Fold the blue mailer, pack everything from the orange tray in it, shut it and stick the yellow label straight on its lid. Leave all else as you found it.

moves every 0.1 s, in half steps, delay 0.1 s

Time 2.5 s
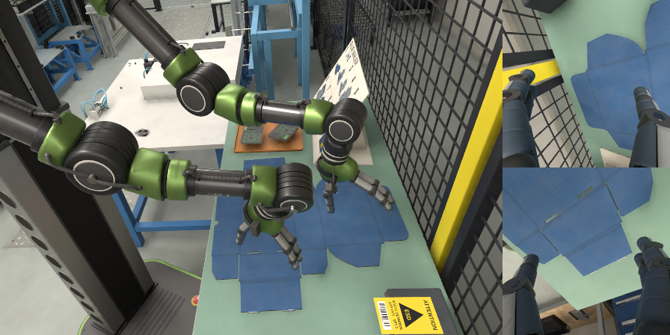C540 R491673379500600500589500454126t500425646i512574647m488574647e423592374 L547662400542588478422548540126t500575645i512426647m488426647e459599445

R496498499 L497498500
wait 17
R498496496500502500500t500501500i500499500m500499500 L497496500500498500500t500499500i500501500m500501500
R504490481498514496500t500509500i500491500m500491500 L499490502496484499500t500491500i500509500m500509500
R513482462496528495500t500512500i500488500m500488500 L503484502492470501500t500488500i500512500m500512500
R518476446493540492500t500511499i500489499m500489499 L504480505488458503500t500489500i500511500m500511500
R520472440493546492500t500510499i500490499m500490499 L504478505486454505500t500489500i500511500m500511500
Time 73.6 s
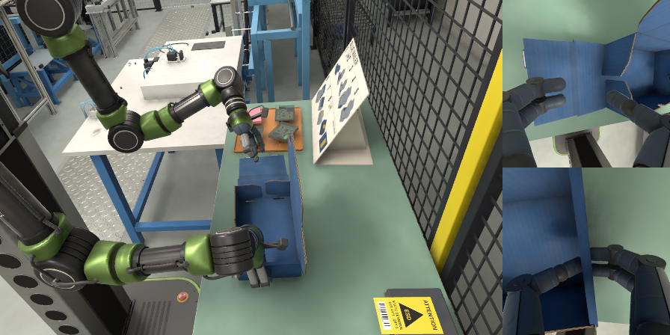C540 R488687375521597511499512401003t500490627i512510629m488510630e391644360 L488665458535587466487468406048t500533630i512468630m488468631e390644475

L493574607475512484500
L494558575481508489500
hold
hold
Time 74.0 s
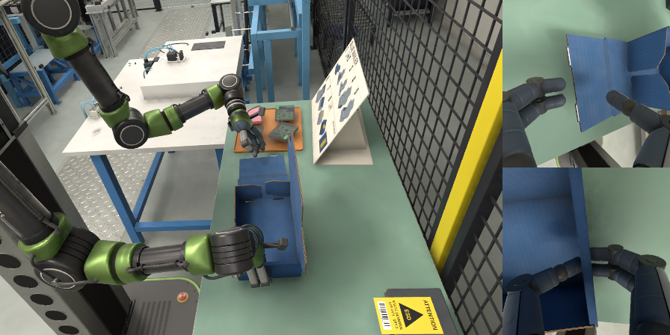C540 R488687375521597511499512401003t500490627i512510629m488510630e391644360 L487674473539579453479458412048t500533630i512468630m488468631e391644480

hold
hold
hold
Rt500515491i500486491
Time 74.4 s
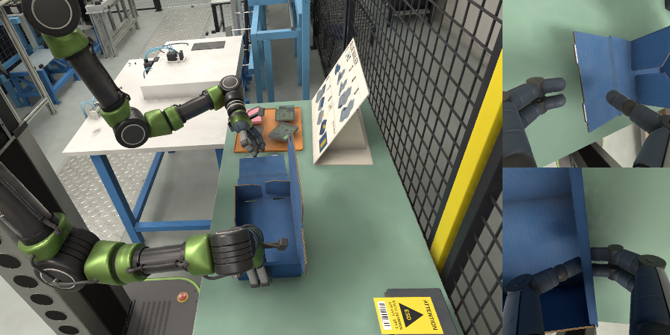C540 R488687375521597511499512401003t500490627i512510629m488510630e391644360 L487676475540578451478457413048t500533630i512468630m488468631e391644480

L499500502
hold
L502500501
L500500500
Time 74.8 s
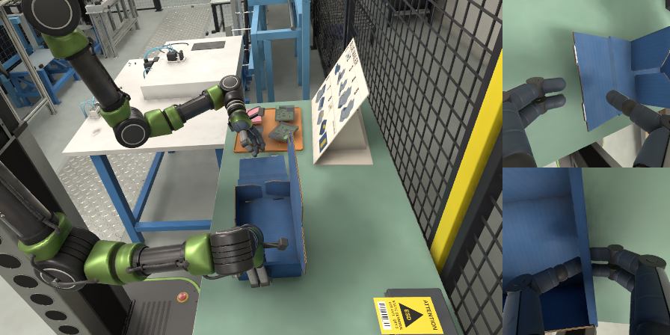C540 R488687375521597511499512401003t500490627i512510629m488510630e391644360 L487676475540578451478457413048t500533630i512468630m488468631e391644480

hold
hold
L493516490494502508500
L485532479487504518500
L487544471485506521500
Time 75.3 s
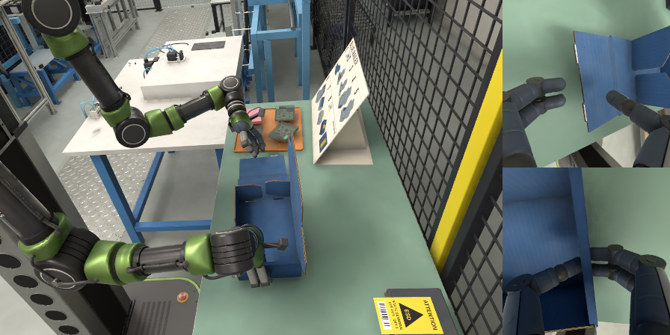C540 R488687375521597511499512401003t500490627i512510629m488510630e391644360 L487677475538578450479455413048t500533630i512468630m488468631e391644480

L492542464486504522500
L496530458491504516500
R497506500 L500518453496502512500
R498504503494500501500 L500508456508498503500
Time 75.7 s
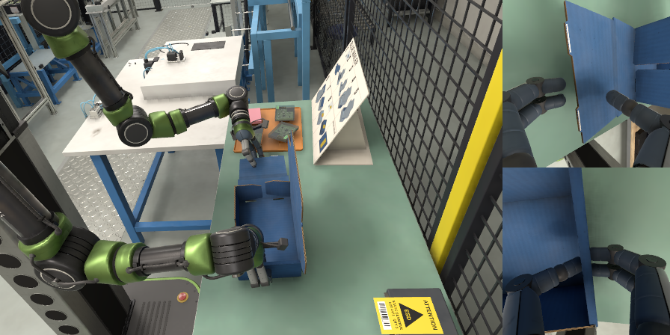C540 R488687375521597511499512401003t500490627i512510629m488510630e391644360 L486683469528578444482447417048t500533630i512468630m488468631e394643481

R497500508487500501500 L499500457518494499500
R497498510482500501500 L500472456526490495500
R497496510480500500500 L501442448531488495500
R498496509486500499500 L502420440531488498500
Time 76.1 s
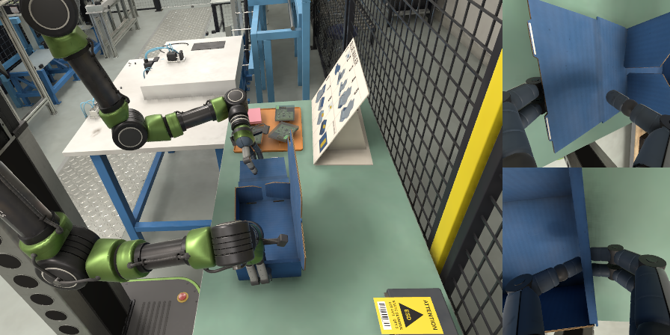C540 R488687376520598505499505400003t500490627i512510629m488510630e391644361 L486683462530583452485455412048t500533630i512468630m488468631e391644478

L501416428530488500500
L501422418528490499500
Rt500514492i500485489m500484490 L500432406526490499500i500502500m500501500
L502444400523492499500i500503500
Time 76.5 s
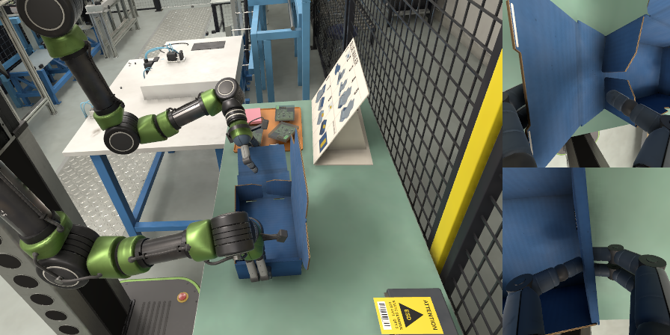C540 R488686377521598500499500400003t500490627i512511630m488510631e391644362 L487672453532589467490469406050t500533630i512465631m488467631e387645474

L502456400517492500500i500504500
L500470426511496498500
L497484463504498498500i500503499
L497498525494502498500i500503499
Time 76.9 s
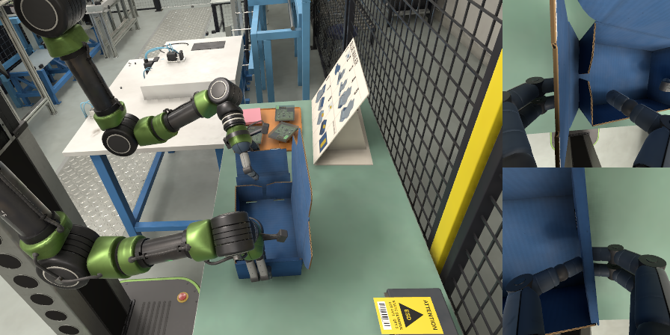C540 R488686377521598500499500400003t500490628i512510630m488510631e391644362 L487664438533592479494480402048t500533630i512467631m488468631e388645472

L496508576486504499500
L494516612481506499500
L495520625482508497500
R497498500 L493528627485506494500i500501500
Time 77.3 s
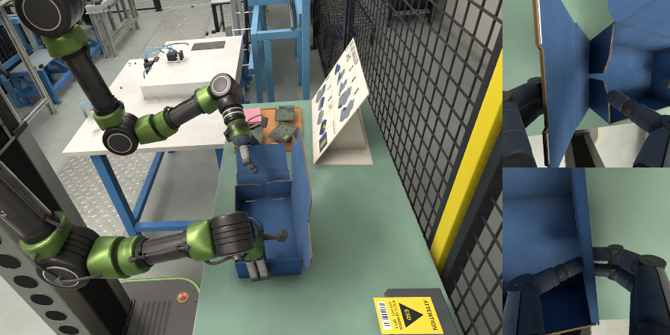C540 R488686377521598500499500400003t500490628i512510630m488510631e391644362 L487665448533590473492474404047t500533630i512469630m488468631e387645473

L495534628487506491500
L500540624487506488500i500499500
L509544623485506487500i500498500
L525550615482508484500
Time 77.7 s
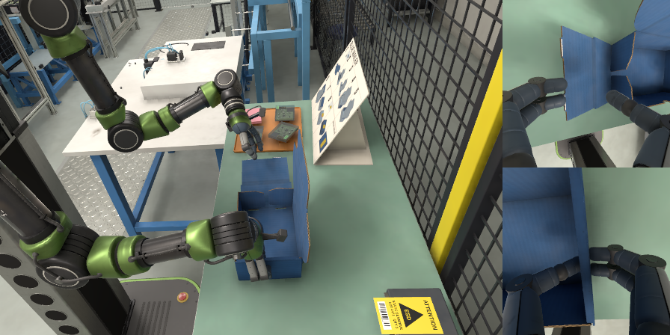C540 R488686377521598500499500400004t500489629i512510629m488510631e391644362 L487671468537586464487466407047t500533630i512470630m488468631e388645477

L537558602479510485500
L536580569472514487500
L527594537470516493500
L513576512476512495500
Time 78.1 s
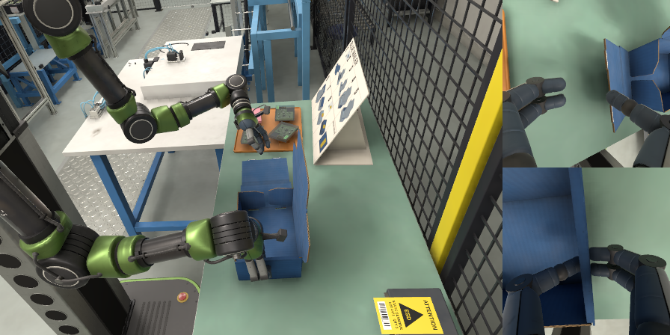C540 R488686377521598500499500400004t500489629i512510629m488510631e391644362 L492681483540577451478456413048t500533630i512468630m488468631e396643484

L504544501
L500516497496502499500
hold
hold
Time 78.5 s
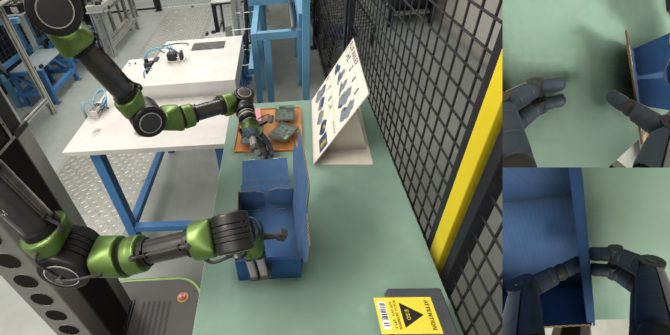C540 R488686377521598500499500400004t500489629i512510629m488510631e391644362 L494689483539572443474449418048t500533630i512468630m488468631e402640488

hold
L504502471500502500500t500496500i500504500m500504500
L509502444500504500500t500495500i500505500m500505500
L508490422t500495500i500505500m500505500
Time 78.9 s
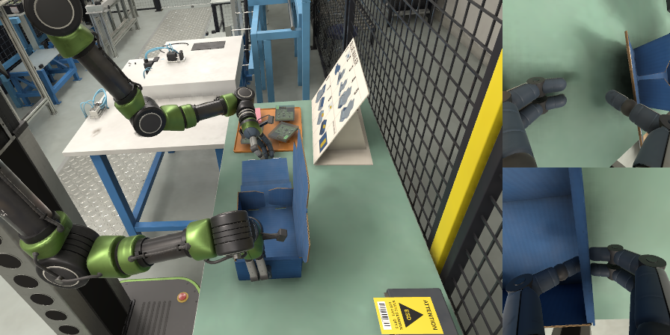C540 R488686377521598500499500400004t500489629i512510629m488510631e391644362 L494689481539572443474449418044t500531630i512470630m488470631e403640488

R498498499 L503474415t500495500i500505500m500505500
L500460413t500498500i500502500m500502500
L496454410t500495498i500504499m500504499
L497450413t500488494i500508497m500509497
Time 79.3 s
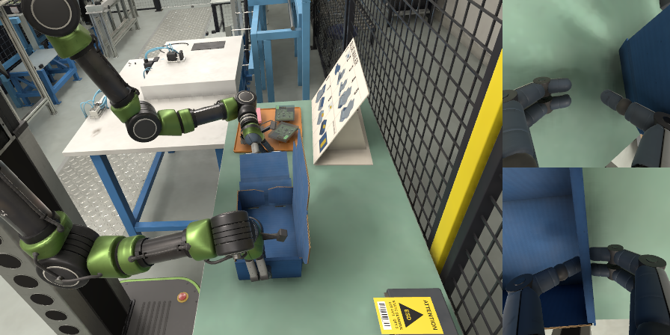C540 R488686377521598500499500400004t500489629i512510629m488510630e391644362 L495686470537572442473449418034t500526629i512475630m488475631e400642483

L497452413t500484491i500512495m500512495
L496458410t500489495i500509497m500509497
L498462409t500510506i500495503m500495503
L497468406t500516509i500492504m500492504
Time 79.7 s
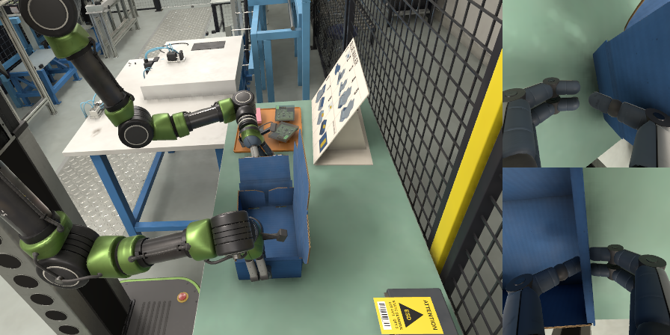C540 R488686377521598500499500400004t500489629i512510629m488510630e391644362 L495678455538573442473449418009t500511622i512485626m488485627e396643479

L497472406t500517508
L498482419t500511504
L497492433
L496504448t500503501
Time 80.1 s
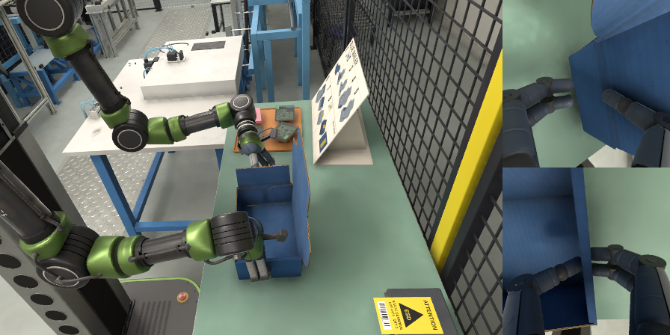C540 R488686376521598500499500400003t500490628i512511630m488510631e391644362 L495674441538573442473449418033t500527631i512477630m488478631e393644475

L496514455t500505502
L497516463
Lt500512505
Lt500515507
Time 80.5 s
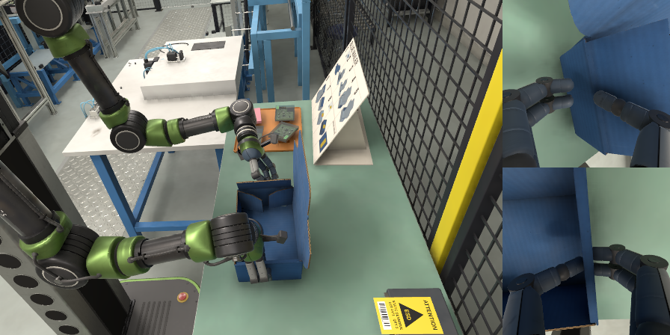C540 R488686376521598500499500400004t500491628i512512630m488512631e391644362 L495675436538572442472449419023t500517626i512477630m488477631e393644474

Rt500514488i500485492m500483490 Lt500518508
L497506488t500520509
Lt500522509
L497506488t500527509i500497500m500497500
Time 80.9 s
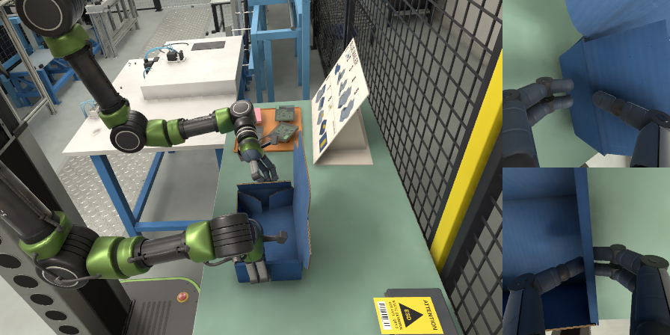C540 R488686375521598499498500400004t500492627i512513630m488513631e391644362 L495675435538572442472449419022t500516625i512477630m488477631e393644474

L497508483506498505500t500532508i500495500m500495500
L498508479511496508500t500534508
L497510473514494511500t500535508m500497500
L494510471516494509500t500535507
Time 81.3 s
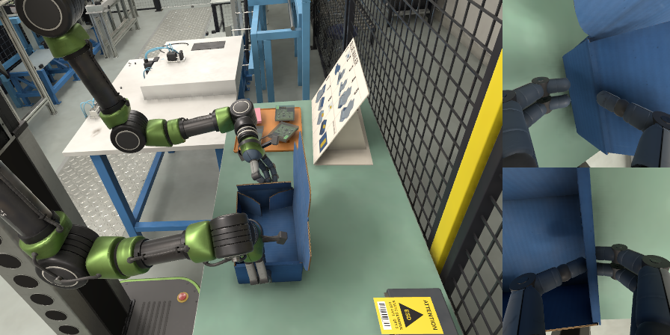C540 R488686375521598500498500400004t500494626i512515631m488514631e391644361 L495675435537574444474450417035t500525627i512473630m488473631e393644474

L495508479516492509500
R499498502500500500500 L494502488514492508500t500508499
Rt500514489i500485492m500483491 Lt500502498
Lt500499498
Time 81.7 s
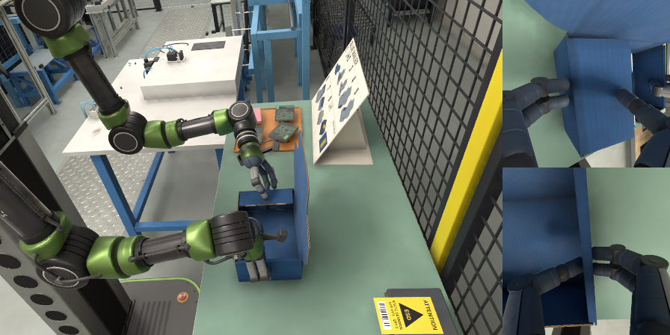C540 R488686376521598499499500400004t500492627i512513630m488512631e391644362 L494677431534580451480456413057t500546634i512472630m488472631e392644473

Lt500496497
Lt500494497
Lt500492497
Lt500492498
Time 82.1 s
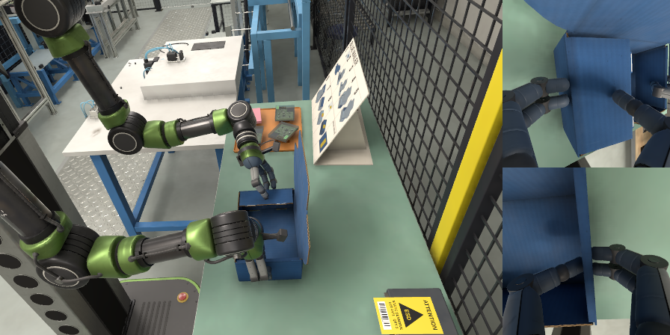C540 R488686377521598499499499400004t500492627i512512630m488512631e391644362 L494677431534581453481457412052t500541632i512472630m488472631e392644473

Lt500492498
L497504500503500502500t500492499i500503500m500503500
L494512505516496509500t500494500
L490520507529492514500t500495500
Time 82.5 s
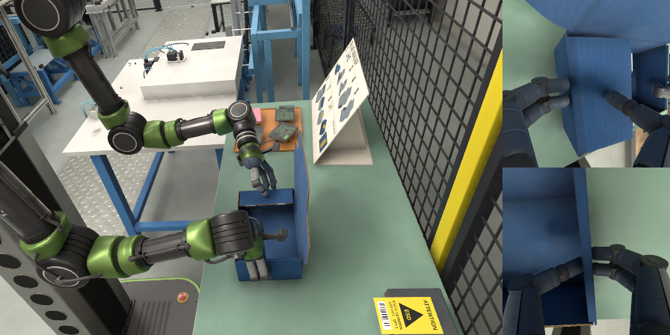C540 R488686377521598499499499400004t500492627i512512630m488512631e391644362 L494677431534581453481457412043t500533629i512473630m488473631e392644473

L484526508540488517500t500495500
L481528506544486518500t500497499i500502500m500503500
L480532503544486518500t500493497i500506498m500506498
L483534500545488516500t500499500i500499500m500499500
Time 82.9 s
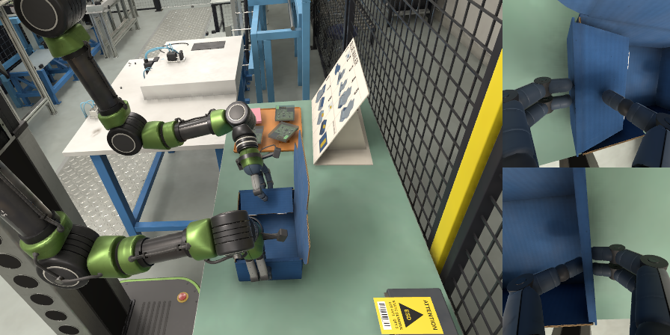C540 R488686377521598499499499400004t500492627i512512630m488512631e391644362 L492682433528592473490474404035t500528629i512476630m488476631e392644472

L487542498542488514500t500499501
L490550497539490511500t500500502i500497501m500497501
Rt500515488i500486493m500484491 L494554495530492507500
L495552496522496504500t500499501
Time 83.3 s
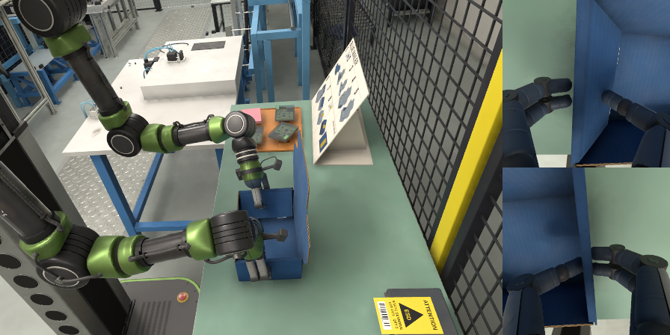C540 R488686377521598499499499400003t500491627i512512630m488512631e391644362 L490688433522598496498496400035t500527629i512475630m488475631e393644469

L497538498
hold
Lt500499500
L499502502
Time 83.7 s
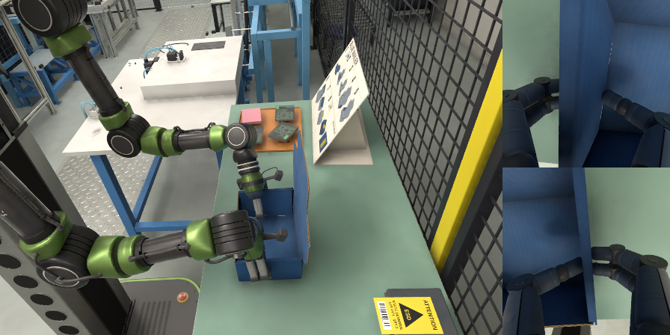C540 R488686377521598499499499400003t500491627i512512630m488512631e391644362 L489694432520598503499503400034t500526630i512475630m488475631e394644468

Lt500499500
hold
L499500502498500499500i500505500m500505500
L499500504496500499500
L500500507491502498500i500505500m500505500
